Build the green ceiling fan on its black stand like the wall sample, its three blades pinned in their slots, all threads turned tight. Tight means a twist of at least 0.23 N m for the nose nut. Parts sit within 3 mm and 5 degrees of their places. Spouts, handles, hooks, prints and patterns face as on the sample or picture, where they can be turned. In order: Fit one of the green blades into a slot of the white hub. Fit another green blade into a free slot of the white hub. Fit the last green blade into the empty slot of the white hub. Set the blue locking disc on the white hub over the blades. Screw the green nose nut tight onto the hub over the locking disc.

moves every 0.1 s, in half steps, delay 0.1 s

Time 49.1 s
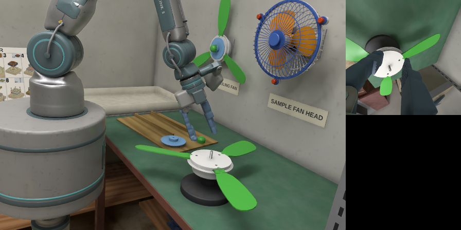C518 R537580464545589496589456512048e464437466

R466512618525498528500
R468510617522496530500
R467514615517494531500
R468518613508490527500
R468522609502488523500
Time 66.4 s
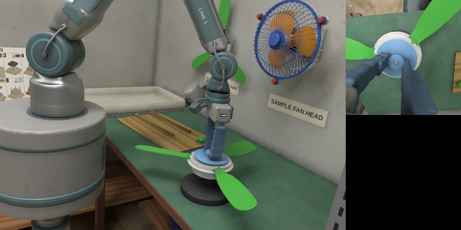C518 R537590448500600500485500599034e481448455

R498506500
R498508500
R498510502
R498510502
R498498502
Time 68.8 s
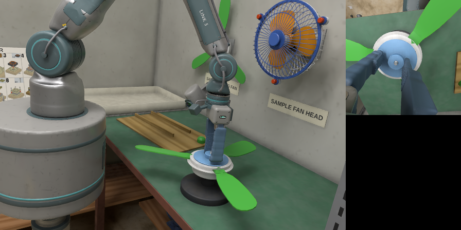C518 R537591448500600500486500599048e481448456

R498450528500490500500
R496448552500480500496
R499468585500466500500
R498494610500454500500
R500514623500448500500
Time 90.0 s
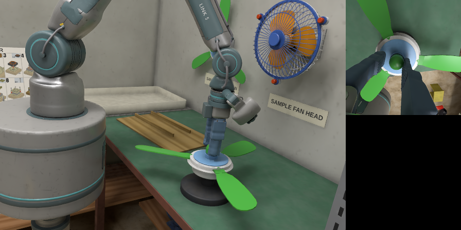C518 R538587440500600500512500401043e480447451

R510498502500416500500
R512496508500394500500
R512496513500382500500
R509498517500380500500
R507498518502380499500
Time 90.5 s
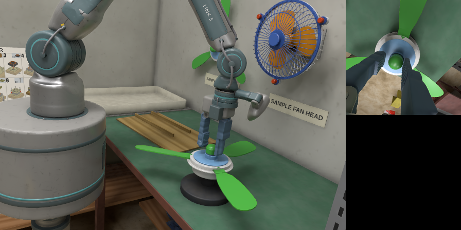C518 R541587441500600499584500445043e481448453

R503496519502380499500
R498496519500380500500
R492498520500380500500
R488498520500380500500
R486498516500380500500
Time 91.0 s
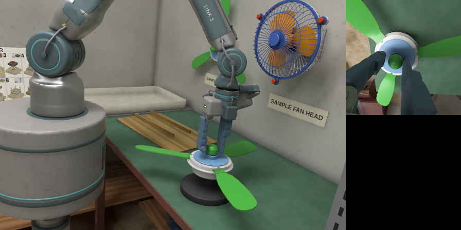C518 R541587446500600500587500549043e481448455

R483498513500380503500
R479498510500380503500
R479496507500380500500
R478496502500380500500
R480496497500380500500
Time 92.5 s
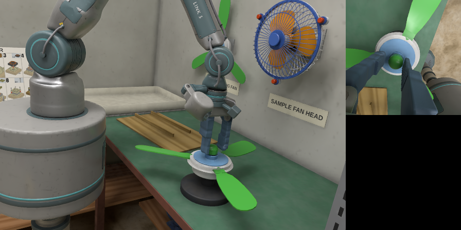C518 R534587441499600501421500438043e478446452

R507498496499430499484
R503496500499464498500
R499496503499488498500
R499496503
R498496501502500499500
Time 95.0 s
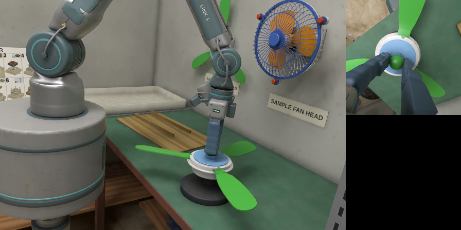C518 R539587447500600501550499587032e480447455

R509496488497620499500
R506496486497620500500
R502496484499620502500
R498496484499620502500
R495496485498620502500
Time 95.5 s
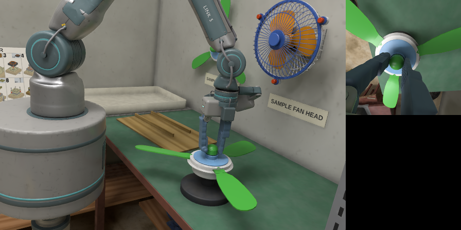C518 R541588444500600501600500495033e481448453

R491496486498620502500
R489496488498620501500
R486496489500620500500
R484496493500616500500
R485496496499596502500
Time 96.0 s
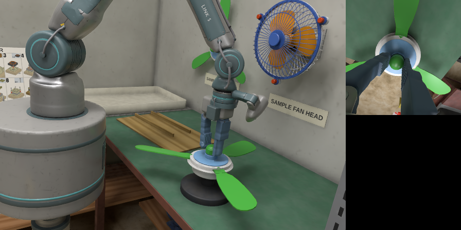C518 R539588440501600500543500410032e480447451

R487496498499570502511
R491496502500538500500
R496496501500514500500
hold
hold
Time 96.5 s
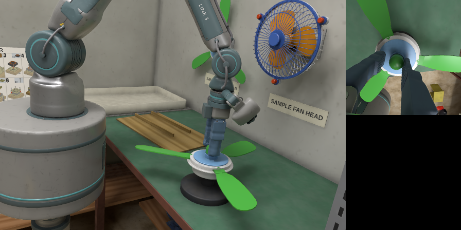C518 R538587440500600500510500401044e479447451

hold
R502498500500474500500
R506498501500446500500
R509498504500416500500
R512498508500394500500
R512496513500382500500
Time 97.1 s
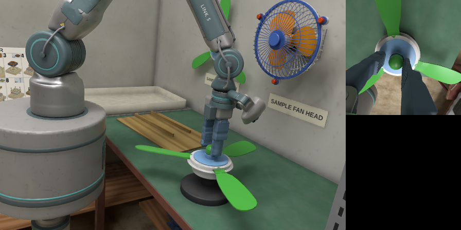C518 R540587440500600500553500415044e481448452

R510496516500380500500
R507496518500380500500
R503498519500380500500
R497498519502380500500
R492498520502380500500
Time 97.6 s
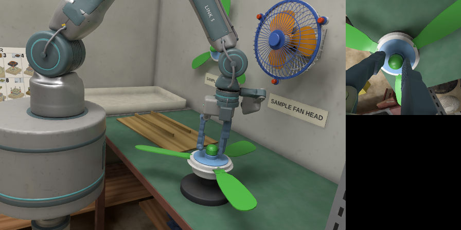C518 R542588444500600499600500508044e482448454

R490496518500380500500
R486496516500380500500
R482498514500380500500
R479498510501380502500
R478498505499380503500
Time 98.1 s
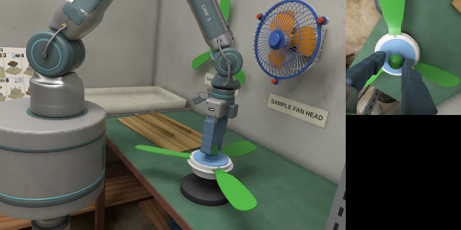C518 R539587448501600500538500592044e480447456

R478498502500380500500
R480498497500380500500
R479496493500380500500
R482498491499380502500
R485498487500380500500
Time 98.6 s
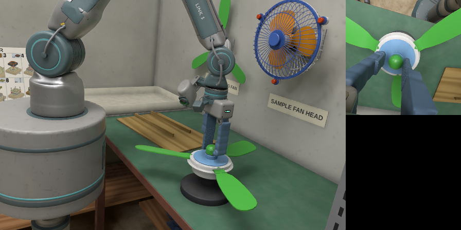C518 R534587447500600500436500576044e477445455

R488498484500380500500
R492496482500380500500
R496496482498380501500
R500498482498380498500
R504498484498380500500
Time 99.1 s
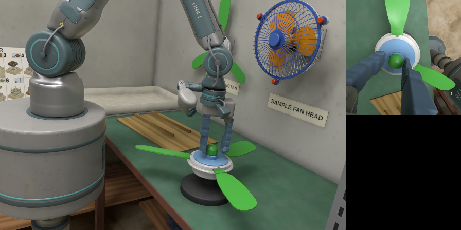C518 R533587443500600500402500478044e477445453

R509498486500384500500
R510498492500404500500
R507498496500430500483
R503496500499462498500
hold
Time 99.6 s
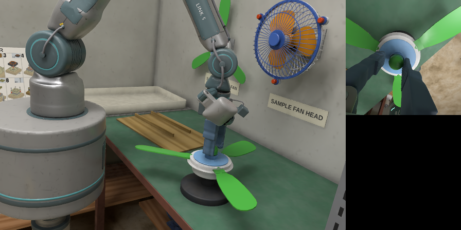C518 R535588440499600500452500412042e478446452

hold
R499496503502500499500
hold
hold
R496496504501524497500
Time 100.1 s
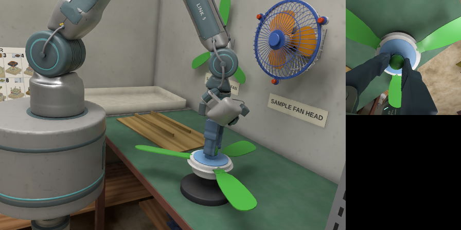C518 R535588440499600500454500411033e479446452

R492496506501554497500
R490496510502584499500
R491496514502606499500
R492496517501618499500
R494496517501620498500
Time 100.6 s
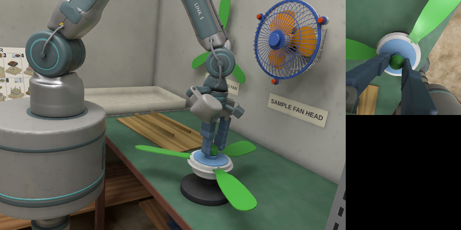C518 R533588442500600499409500458033e477446453

R498496518503620499500
R502496516502620498500
R506496516502620498500
R509496514499622498500
R512496512501622497500
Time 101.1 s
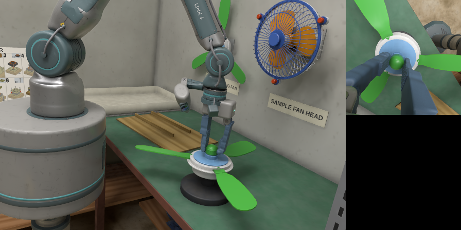C518 R534588447499600500421500562033e478446455

R513496507500620497500
R514496504499620497500
R515496501499620497500
R512496498498620498500
R512496495498620498500
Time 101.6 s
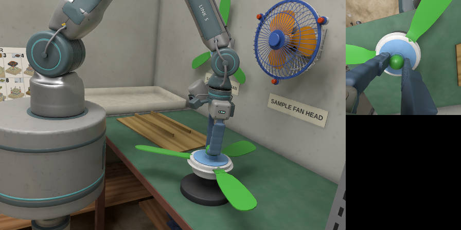C518 R538588448499600500519500598033e480447455

R510496491498620499500
R508496489497620499500
R505496488497620500500
R500496486497620500500
R498496484498620499500
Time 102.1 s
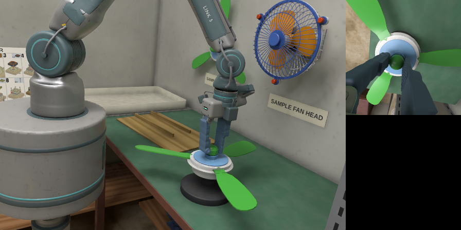C518 R541588445500600500596500528033e481448454

R495496485500620500500
R491496486500620500500
R489496488498620501500
R486496491498620501500
R484496493498618501500
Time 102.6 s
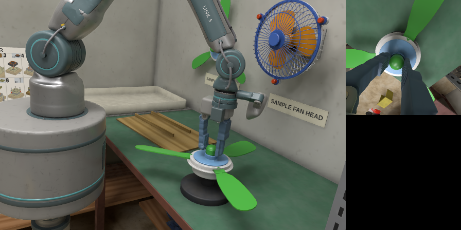C518 R540588441500600500576500435033e481448452

R485496496500598500500
R489496499500570500510
R493496502500538500500
hold
hold
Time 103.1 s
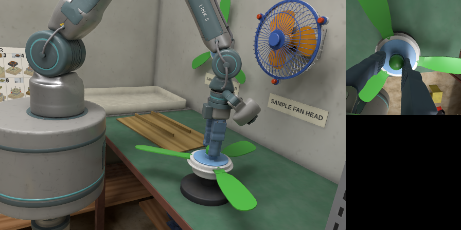C518 R538588440500600500511500401043e480447451

hold
hold
R500496500500474502500
R504496500500446502500
R509498504500414500500
R512498508502392501500
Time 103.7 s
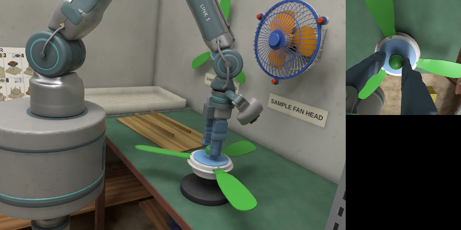C518 R538588440499600500528500404043e480448451

R513498513502380501500
R510498516501380498500
R507498518502380499500
R501496520500380500500
R497496519500378500500
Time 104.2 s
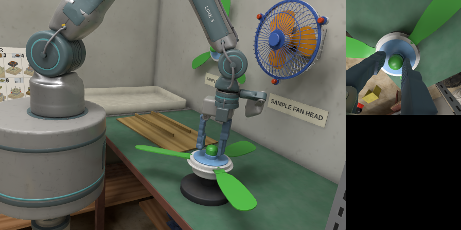C518 R542588443499600500599501487043e482449453

R492496520500378500500
R490498518500380500500
R486498516502380501500
R480498513502378501500
R479498510500378500500
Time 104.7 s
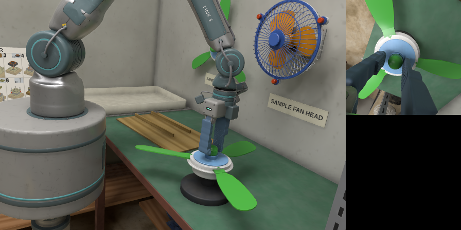C518 R540588447500600500565500576043e481448455

R480498504500380500500
R480496501500384500500
R484496497500404500500
R487498496500430502460
R492498497499462502460
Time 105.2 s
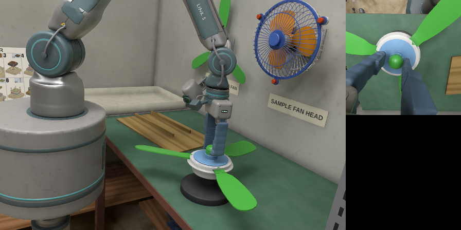C518 R536588448501600500462500593043e478446455

R498498499500486500460
R497498501500498500467
hold
hold
hold
hold
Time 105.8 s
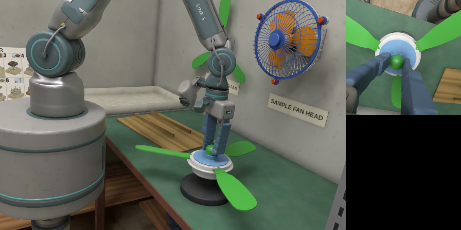C518 R535588447500600500452500588032e479446455

R501496503498524499500
R505496503498550499500
R509496504498580499500
R512496502498602499500
R513496498498612498500
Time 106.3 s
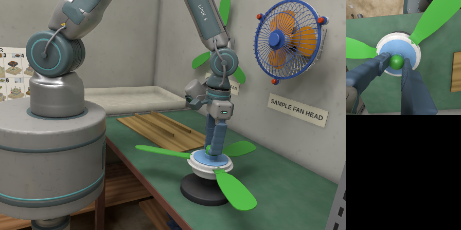C518 R537588448499600500504500600032e480447455

R512496496498614498500
R511496493498614499500
R509496491497614499500
R506496488497614500500
R503496487498608499500
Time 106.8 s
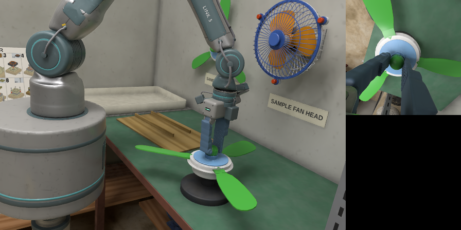C518 R541588446500600501588500547032e481448454

R501496489498582499500
R500496494498554499500
R499496496498540500500
R498496496498538500500
R498496496498538500500
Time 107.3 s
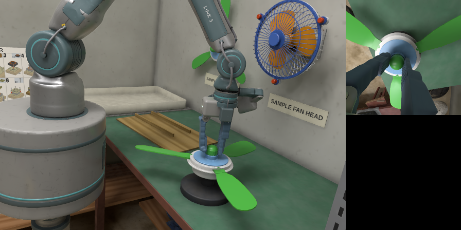C518 R541588444500600500600500495032e481448453

R496496496498538500500
R496496496500538500500
R495496497500538502500
R495496497500536502500
R495496497500536500500
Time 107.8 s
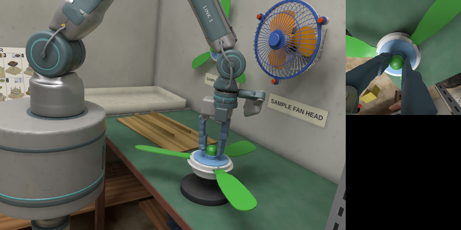C518 R541588442500600500592500462032e481448453

R495496498500538500500
R494496496501538502500
R495496498501530502500
R498498501500500500500
hold
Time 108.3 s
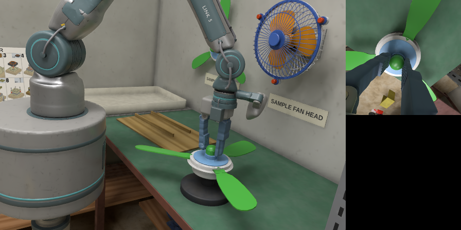C518 R540588442501600500581499442032e481448452

hold
hold
hold
R498498501500496500516
hold
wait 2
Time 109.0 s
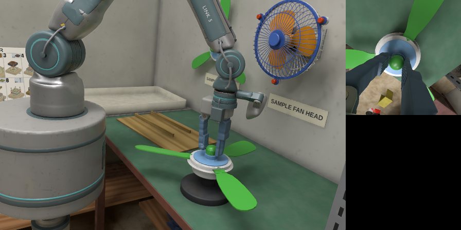C518 R541588442501600500583499444048e481448452

hold
R497492499
R501486497
R503470498
R500448500
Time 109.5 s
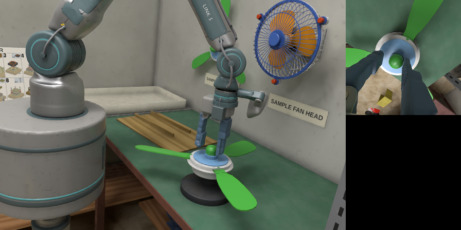C518 R541585441501600500583500445048e480447452

R498428501
R498418501
R498426501
R498440501
R497462502
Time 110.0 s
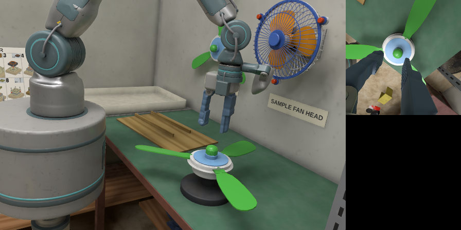C518 R541567441501600500584499445048e469440454

R498482501
hold
R497498499
hold
hold
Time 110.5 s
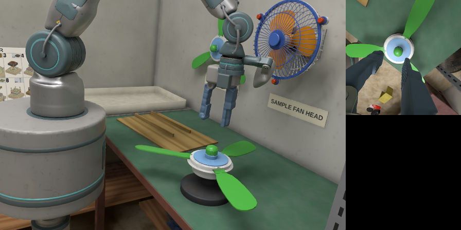C518 R541565441501600500583500445048e468440454

hold
hold
hold
hold
hold
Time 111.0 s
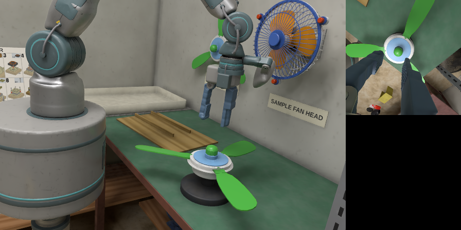C518 R541565441501600500583500445048e468440454

hold
hold
hold
hold
hold
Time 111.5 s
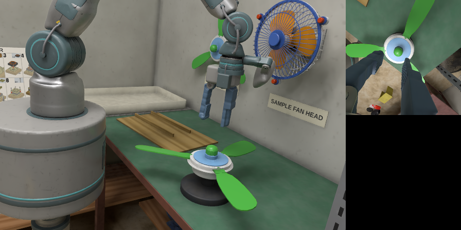C518 R541565441501600500583500445048e468440454

done
